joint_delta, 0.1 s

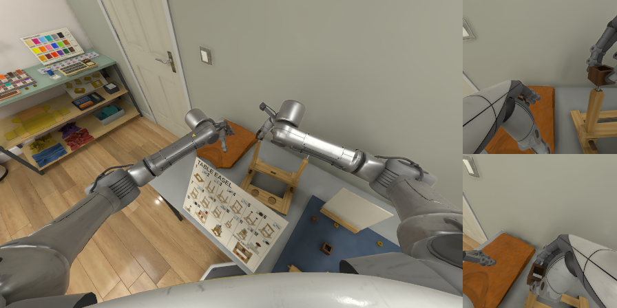R joints 36 47 -47 113 29 -79 106, 660 -202 281, 10 44 -89, 81 -56 -18, 28, tips 15 27 134, 26 71 136, 6 72 135, -11 47 60. L joints 46 19 -52 83 40 -57 51, 692 -57 214, -19 -37 -91, -95 30 8, 104, tips 9 10 133, 25 -112 135, 6 -113 135, -11 -113 131. Torso joints 883. Base. Camera 132 -9 825, 62 -6 -79, -11 -99 0

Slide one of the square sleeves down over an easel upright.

R482486488486470514505486t502528491i498484495m499486495r500500500 B500500500
